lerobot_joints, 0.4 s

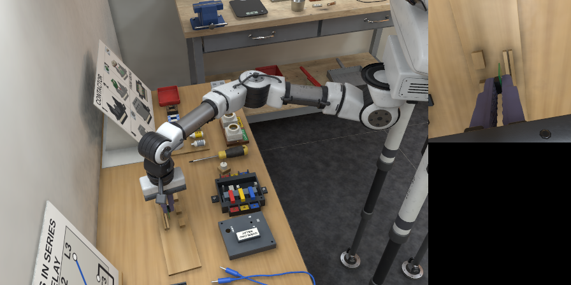R joints 2 98 -91 64 -82 92 -58, 798 323 77, 0 0 -100, 87 50 0, 8. Torso joints 589. Base. Camera 498 966 926, 17 -72 -67, -98 -18 -6
{"j1.pos": 2.2, "j2.pos": 98.0, "j3.pos": -90.9, "j4.pos": 64.0, "j5.pos": -82.4, "j6.pos": 92.5, "j7.pos": -58.1, "grip.pos": 7, "t1.pos": 588.9, "forward.pos": 0.0, "left.pos": 0.0, "turn_left.pos": 0.0}

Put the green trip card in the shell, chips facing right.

{"j1.pos": 16.8, "j2.pos": 100.3, "j3.pos": -85.8, "j4.pos": 89.1, "j5.pos": -79.7, "j6.pos": 94.2, "j7.pos": -74.7, "grip.pos": 0, "t1.pos": 588.8, "forward.pos": -0.2, "left.pos": -0.1, "turn_left.pos": 0.0}
